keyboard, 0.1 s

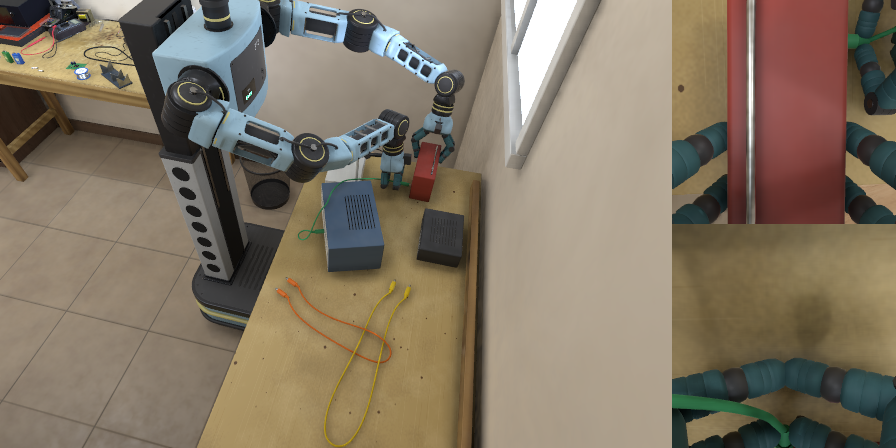R 194 937 939, 11 99 -9, 26 6 96, 0, tips 19 -5 109, 19 6 110, -19 10 109, -19 -10 109. L 303 867 1004, -12 95 -28, -96 -4 28, 55, tips 19 37 127, 19 -35 126, -19 -35 126, -19 37 126. Base. Camera 946, 2 77 64, 100 -2 0

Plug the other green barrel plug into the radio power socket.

R> d1 r1 index 0 -1 -1 L> x15
